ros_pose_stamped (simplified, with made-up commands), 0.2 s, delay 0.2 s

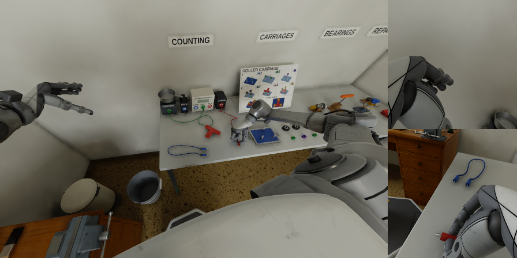R 413 -427 27, -42 12 -90, 28 96 0, 0, tips 18 40 122, 19 62 123, 7 47 72, -11 44 64. L 616 197 389, 36 -69 -63, -93 -27 -24, 104, tips 9 10 133, 25 -112 135, 7 -113 135, -11 -113 131. Base. Camera 124 -30 677, 58 -23 -78, -37 -93 0
right_pose: {position: {x: 0.4127, y: -0.4272, z: 0.0271}, orientation: {x: -0.139, y: -0.965, z: -0.030, w: 0.222}}
right_gripper: {position: 0.0000}
right_thumb: {thumb_x: 0.0179, thumb_y: 0.0396, thumb_z: 0.1217}
right_index: {index_x: 0.0190, index_y: 0.0615, index_z: 0.1231}
right_middle: {middle_x: 0.0070, middle_y: 0.0468, middle_z: 0.0721}
right_ring: {ring_x: -0.0109, ring_y: 0.0443, ring_z: 0.0637}
left_pose: {position: {x: 0.6162, y: 0.1972, z: 0.3886}, orientation: {x: 0.689, y: -0.583, z: 0.399, w: 0.162}}
left_gripper: {position: 0.1037}
left_thumb: {thumb_x: 0.0088, thumb_y: 0.0099, thumb_z: 0.1331}
left_index: {index_x: 0.0249, index_y: -0.1125, index_z: 0.1348}
left_middle: {middle_x: 0.0065, middle_y: -0.1125, middle_z: 0.1353}
left_ring: {ring_x: -0.0114, ring_y: -0.1132, ring_z: 0.1313}
base: {forward: 0.0000, left: 0.0000, turn_left: 0.000}

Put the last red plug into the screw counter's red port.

right_pose: {position: {x: 0.4384, y: -0.4239, z: 0.0399}, orientation: {x: -0.002, y: -0.975, z: 0.006, w: 0.222}}
right_thumb: {thumb_x: 0.0180, thumb_y: 0.0438, thumb_z: 0.1204}
right_index: {index_x: 0.0200, index_y: 0.0573, index_z: 0.1209}
right_middle: {middle_x: 0.0070, middle_y: 0.0478, middle_z: 0.0682}
right_ring: {ring_x: -0.0110, ring_y: 0.0453, ring_z: 0.0607}
left_pose: {position: {x: 0.6173, y: 0.1975, z: 0.3877}, orientation: {x: 0.689, y: -0.583, z: 0.400, w: 0.163}}
base: {forward: 0.0002, left: -0.0001, turn_left: 0.000}
